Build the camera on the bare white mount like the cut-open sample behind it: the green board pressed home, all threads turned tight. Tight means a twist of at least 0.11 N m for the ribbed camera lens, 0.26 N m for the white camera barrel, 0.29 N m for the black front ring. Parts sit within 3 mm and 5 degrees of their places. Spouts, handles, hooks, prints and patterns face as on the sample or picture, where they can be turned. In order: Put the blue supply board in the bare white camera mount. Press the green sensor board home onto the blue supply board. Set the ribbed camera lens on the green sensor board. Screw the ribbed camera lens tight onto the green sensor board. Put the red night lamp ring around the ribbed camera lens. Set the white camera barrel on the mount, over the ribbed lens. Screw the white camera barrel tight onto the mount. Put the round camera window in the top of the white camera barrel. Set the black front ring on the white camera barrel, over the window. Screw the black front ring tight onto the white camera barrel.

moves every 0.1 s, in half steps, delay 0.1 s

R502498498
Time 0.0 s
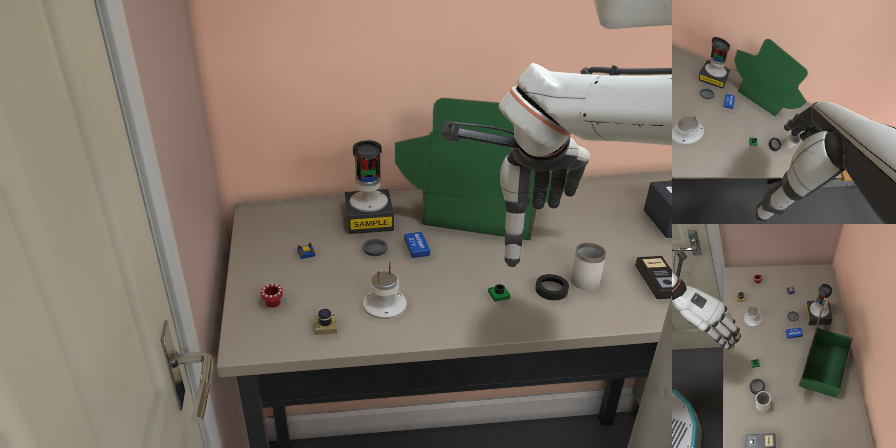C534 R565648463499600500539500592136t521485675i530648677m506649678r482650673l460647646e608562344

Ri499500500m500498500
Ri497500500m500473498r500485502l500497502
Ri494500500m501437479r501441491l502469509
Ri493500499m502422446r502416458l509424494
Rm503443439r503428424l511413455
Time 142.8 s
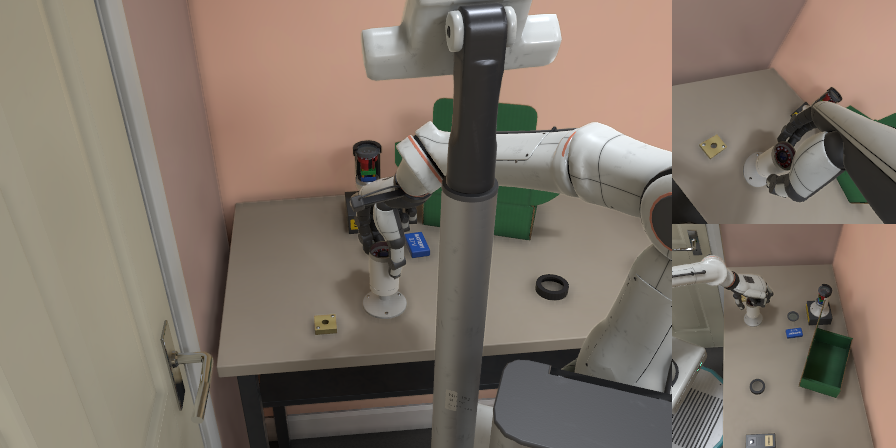C534 R514682494502600499463501593062t521524677i534608678m509608678r486557594l470556584e584590382

R502498502500462504500
R502498502500460502500
R502498500500460502500
R502498500500458502500
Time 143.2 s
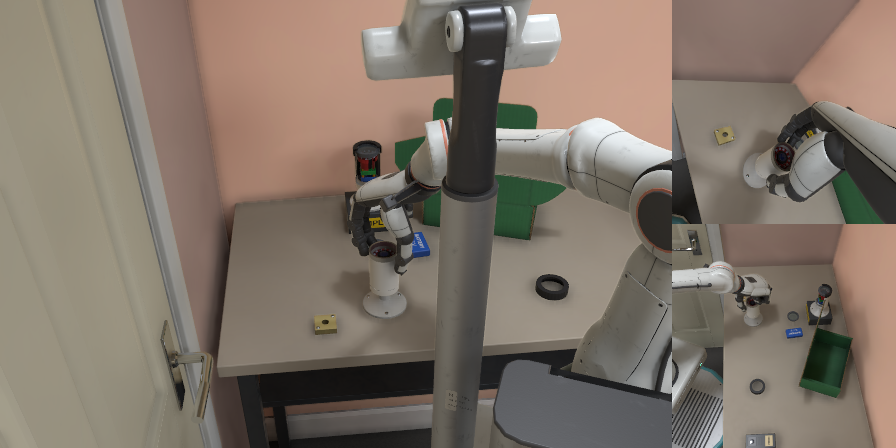C534 R513682494501600500436501577062t521524677i534608678m509608678r486557594l470556584e581589383

R502500500498456502500
R502498500498452502500
R502500500498448502500
R502500500498442502500
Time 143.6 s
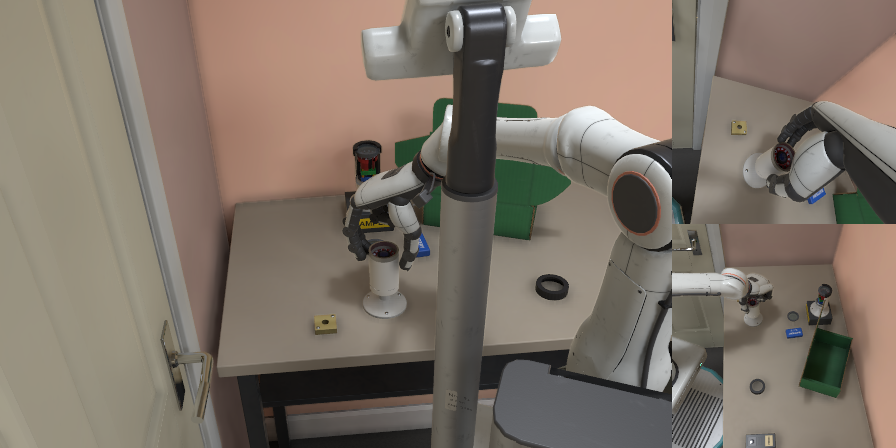C534 R513681494501600501413500550062t521524677i534608678m509608678r486557594l470556584e577588388

R502500500498434502500
R502500500498428500500
R500500498496422500500
R500502498496418500500
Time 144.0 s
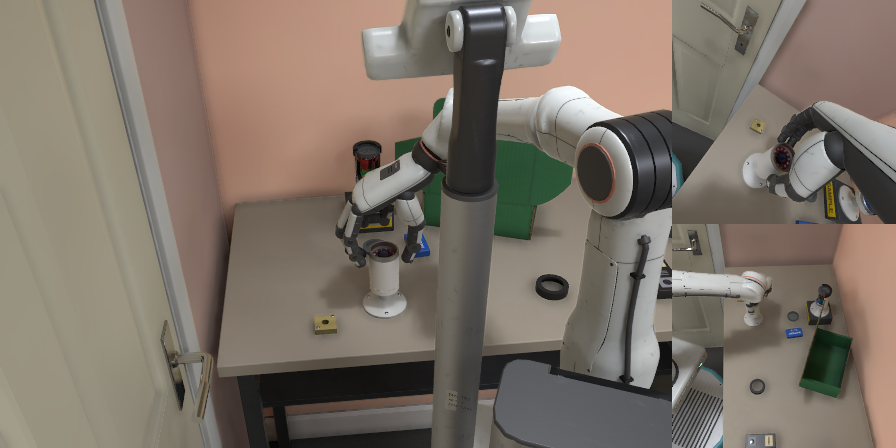C534 R513681494500600502400500501062t521524677i534608678m509608678r486557594l470556584e573588401

R502502498496430500500
R502500498496448500500
R502498498496472500500
R502500498496490498500
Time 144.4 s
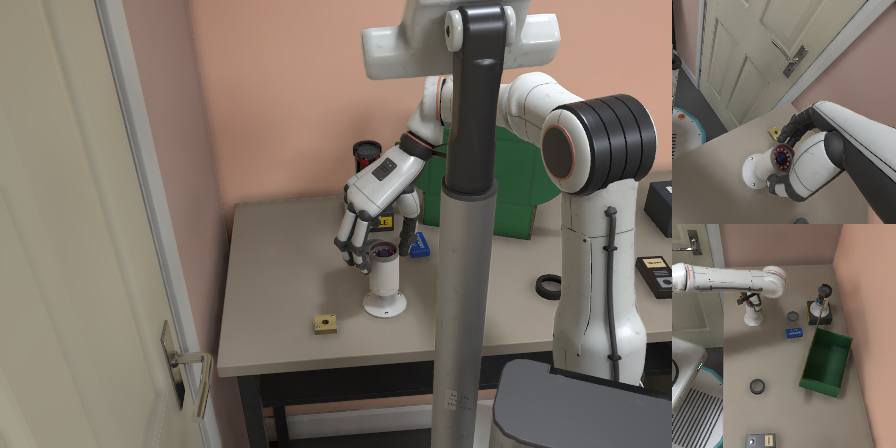C534 R513681494499600501411500455062t521524677i534608678m509608678r486557594l470556584e568590417

hold
hold
R502498498500504500500t500502500i500498500m500498500
R502498498500506500500t500505500i500495500m500495500
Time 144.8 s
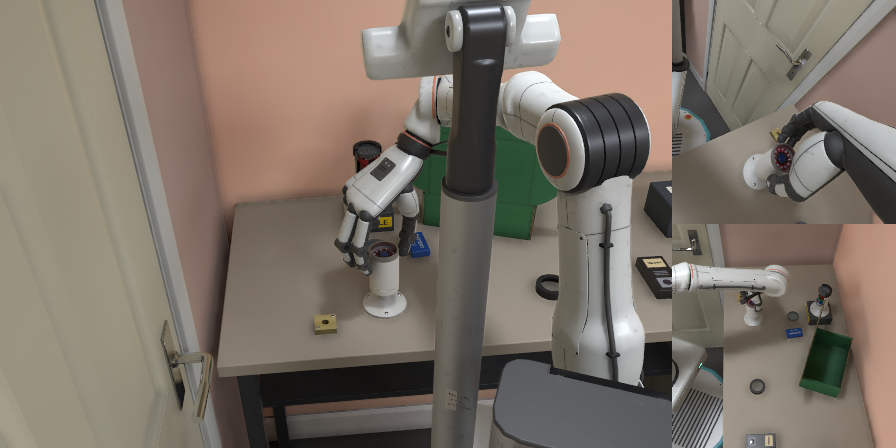C534 R513682494500600500411500454062t521524677i534608678m509608678r486557594l470556584e567591419

Rt500505500i500495500m500495500
R502500498500504500500t500505500i500495500m500495500
R502498498500506500500t500499500i500495500m500495500
R502498498500508500500t500499500i500495500m500495500
